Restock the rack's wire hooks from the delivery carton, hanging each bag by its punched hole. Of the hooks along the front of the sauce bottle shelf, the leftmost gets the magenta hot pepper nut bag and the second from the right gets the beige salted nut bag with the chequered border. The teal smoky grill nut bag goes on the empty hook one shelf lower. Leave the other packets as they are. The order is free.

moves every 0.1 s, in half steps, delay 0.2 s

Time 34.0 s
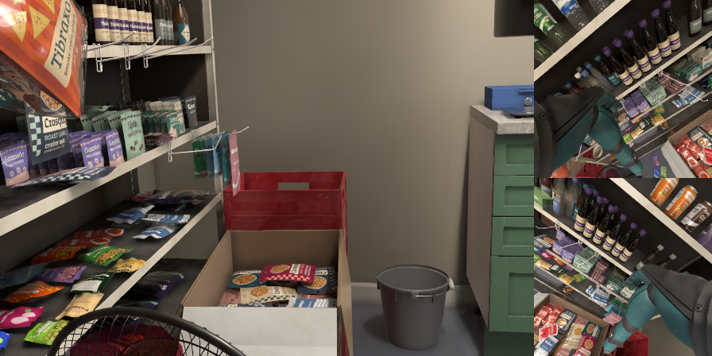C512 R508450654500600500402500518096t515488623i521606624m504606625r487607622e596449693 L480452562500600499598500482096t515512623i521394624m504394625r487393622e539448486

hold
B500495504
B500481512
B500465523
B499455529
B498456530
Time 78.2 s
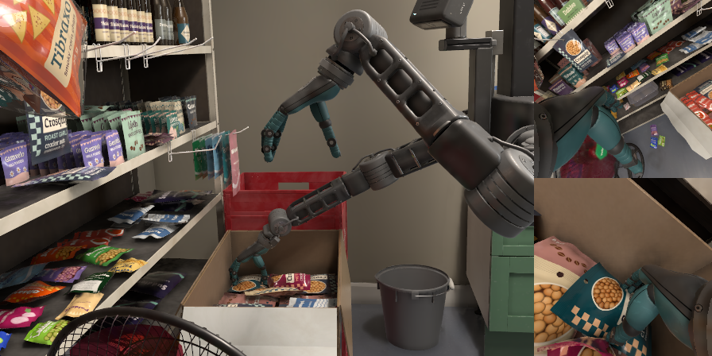C512 R476681703500600500402500517085t515497624i521598625m504597625r488597622e579591693 L512544511500600500600500492096t515512623i521394624m504394625r487393622e582552456

Rt500499500
hold
hold
Rt501500500r500500501
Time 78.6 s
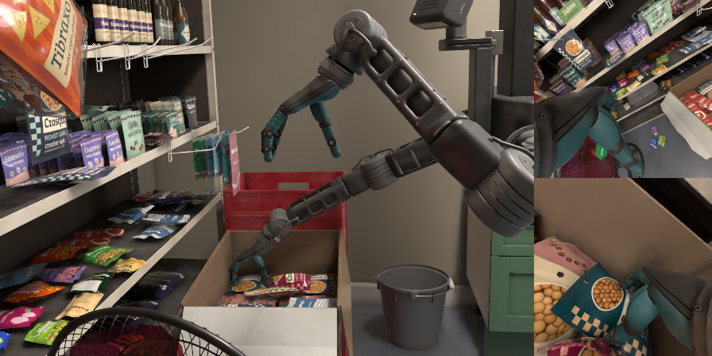C512 R476681703500600500402500517085t514497624i522597625m504597625r488597621e579591693 L512544511500600500600500492096t515512623i521394624m504394625r487393622e582552456

Ri499500500
Rm501500501
hold
Ri500499500
Rt500505501i500494500m500495500r500496500
Rt500506500
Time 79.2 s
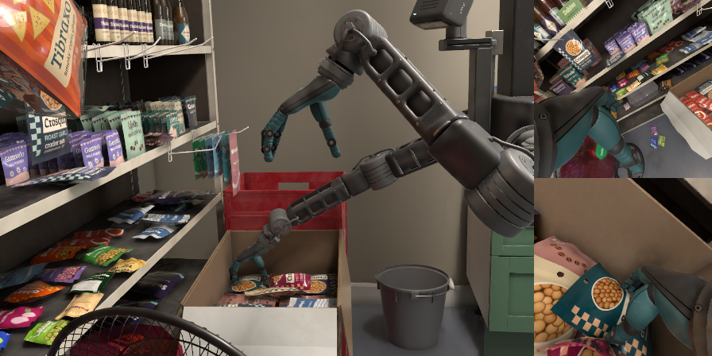C512 R476681703500600500402500517085t515497624i521597625m504597626r488598622e579591693 L512544511500600500600500492096t515512623i521394624m504394625r487393622e582552456

R503502498i500494500r500496500
Ri500494500m500496500r500496500
Rt500506500i500494500m500495499r500495500
Rt501507501i500494501m500495500
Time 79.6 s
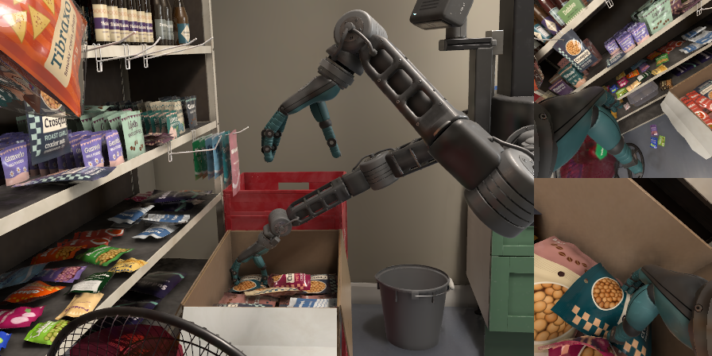C512 R476681703500600500402500517077t514500624i521591625m504593626r488594622e580591693 L512544511500600500600500492096t515512623i521394624m504394625r487393622e582552456

Ri500494500m500495500r500495500
Rt501507500m500495500r500495500
Rt500501500i500496500m500495500r500495500
Ri500495500m500495500r500495500
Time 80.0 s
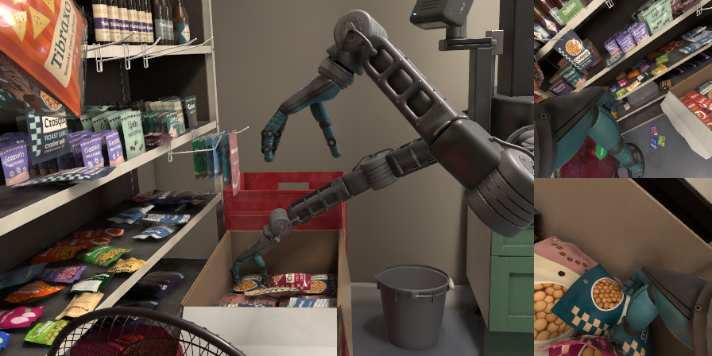C512 R476681703500600500402500517070t515501624i521586625m504587625r488589622e580591693 L512544511500600500600500492096t515512623i521394624m504394625r487393622e582552456

Ri500494500m500495500r500495500
Rm500495500r500495500
Ri500495500m500495500r500495500
Ri500495500m500495500r500495500
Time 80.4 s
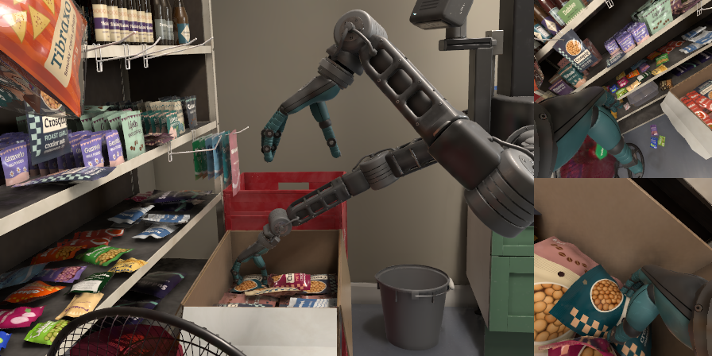C512 R476681703500600500402500517068t514500624i521582625m504583625r488585622e580591693 L512544511500600500600500492096t515512623i521394624m504394625r487393622e582552456

Rm500495500r500495500
Ri500495500m500495500r500495500
R502502499i500495500m500495500r500495500
Rm500495500r500495500
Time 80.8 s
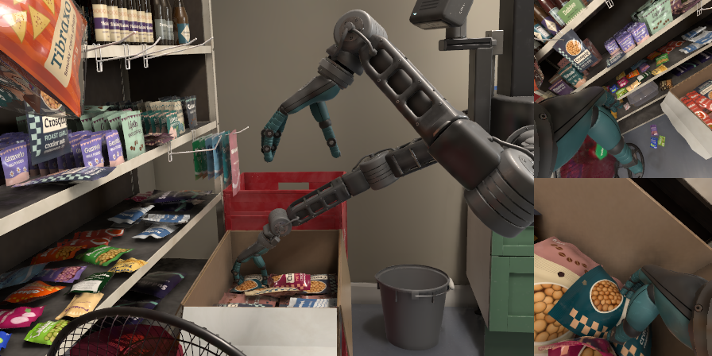C512 R476681703500600500402500517065t514499624i521579625m504579626r488581622e580591693 L512544511500600500600500492096t515512623i521394624m504394625r487393622e582552456

Ri501495500m500494500r500495500
Ri501495500m500494500r500495500
Ri500494500m500494500r500495500
Ri500494500m500494500r499494500
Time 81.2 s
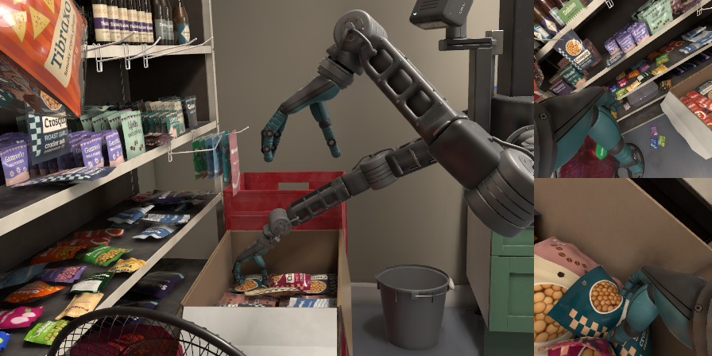C512 R476681703500600500402500517061t514499624i521575626m504574626r488576622e579591693 L512544511500600500600500492096t515512623i521394624m504394625r487393622e582552456

Ri500494500m500493499r499494499
Ri500493500m500492499r500494499
Ri500493500m500493499r500494499
Ri500492499m500493499r500495500
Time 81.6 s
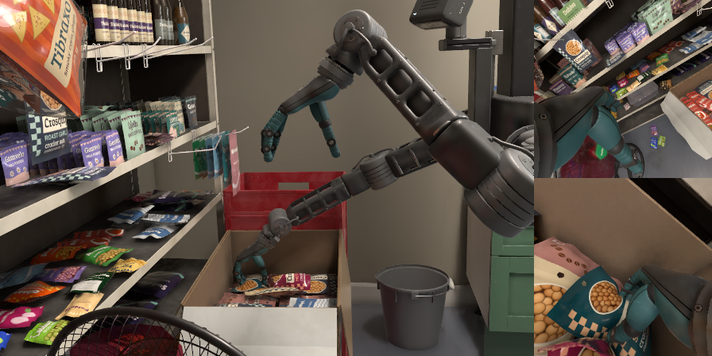C512 R475681703500600500401500517056t514499624i521570626m504570626r487571622e579591693 L512544511500600500600500492096t515512623i521394624m504394625r487393622e582552456

Ri500491499m500493499r500495500
Ri500492499m500493499r500495500
Ri500493499m500493499r500494500
Ri500492499m500493499r500494500
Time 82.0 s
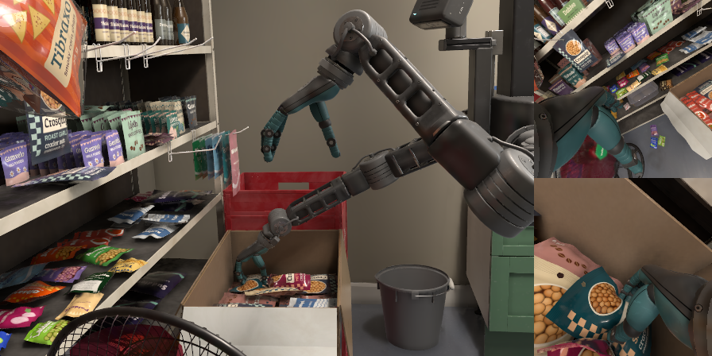C512 R475681703500600500401500517050t514500624i521564626m504565626r487567622e579591693 L511544511500600500600500492096t515512623i521394624m504394625r487393622e582552456

Rm500493499r500494499
Ri500493499m500493499r500493499
Ri500493499m500493499r500493499
Ri500493499m500493499
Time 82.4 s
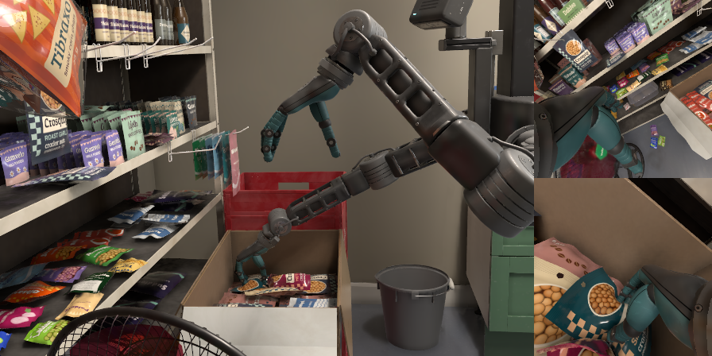C512 R475680703500600500401500517045t515500624i521559626m504561626r487562622e579591693 L511544511500600500600500492096t515512623i521394624m504394625r487393622e582552456

Ri500493499m500492498r501494500
Ri500493499m500497498r501494500
Ri500493499m500499499r500494499
Ri499493498r500493499
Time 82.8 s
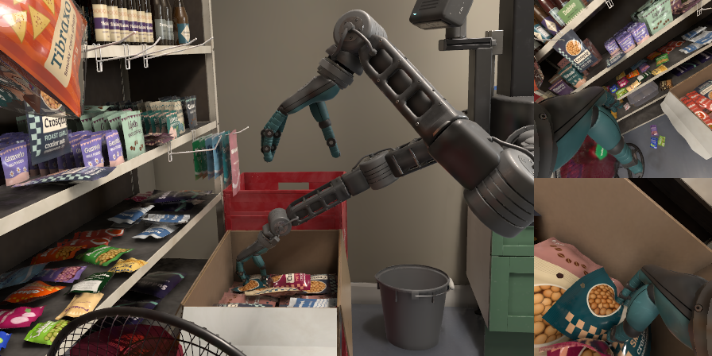C512 R475680703500600500401500517041t515500624i522554626m504556626r488556623e579591693 L512544511500600500600500492096t515512623i521394624m504394625r487393622e582552456

Rt500506500i499496498m500497499r500493499
Rt501514500i499493497m500495498r501494499
Rt501522500i499489496m500493498r501495499
Rt501523499i499487495m501492497
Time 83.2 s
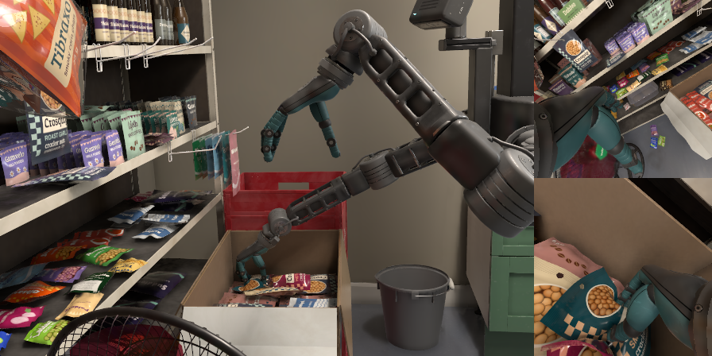C512 R475680703500600500402500517036t515503624i521551625m504556625r487551623e579591693 L512544511500600500600500492096t515512623i521394624m504394625r487393622e582552456

Rt501523498i498487495m501489498
Rt501520497m501489498r500497499
Rt500517497
Rt500515497
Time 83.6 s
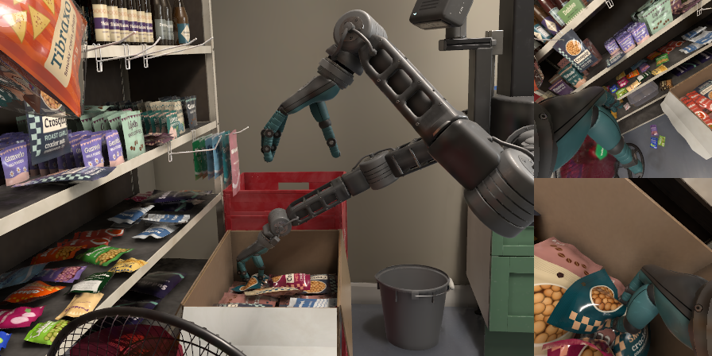C512 R475681703500600500402500517010t516520624i518543623m505547625r488549622e579591693 L512544511500600500600500492096t515512623i521394624m504394625r487393622e582552456

Rt500514497
Rt501514497
Rt501514497
Rt501515497
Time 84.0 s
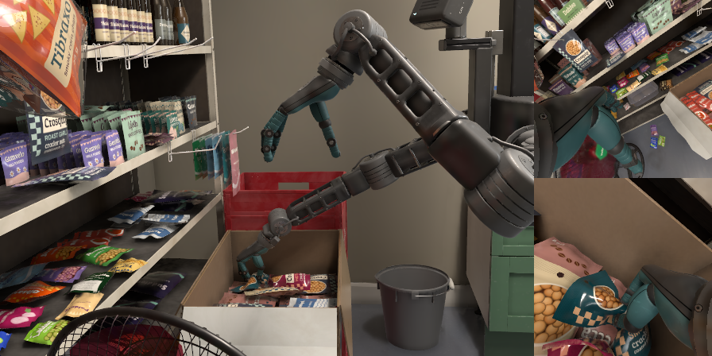C512 R475681703500600500402500517006t516523623i518542622m505545625r487548622e579591693 L512544511500600500600500492096t515512623i521394624m504394625r487393622e582552456

hold
hold
hold
hold
